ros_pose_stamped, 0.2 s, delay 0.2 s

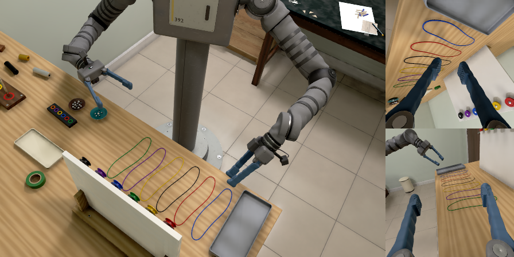R 407 -222 170, 53 83 -14, 84 -54 -1, 124. L 627 253 125, 45 -52 -72, 87 10 47, 36. Camera 1189 148 1093, -60 -5 -80, -18 98 8
right_pose: {position: {x: 0.4071, y: -0.2219, z: 0.1703}, orientation: {x: -0.664, y: -0.359, z: -0.573, w: 0.318}}
right_gripper: {position: 0.1240}
left_pose: {position: {x: 0.6265, y: 0.2529, z: 0.1247}, orientation: {x: 0.669, y: 0.643, z: -0.020, w: 0.373}}
left_gripper: {position: 0.0357}

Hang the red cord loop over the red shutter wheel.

right_pose: {position: {x: 0.4070, y: -0.2221, z: 0.1703}, orientation: {x: -0.664, y: -0.359, z: -0.574, w: 0.318}}
left_pose: {position: {x: 0.6346, y: 0.2192, z: 0.1055}, orientation: {x: 0.755, y: 0.596, z: 0.058, w: 0.267}}
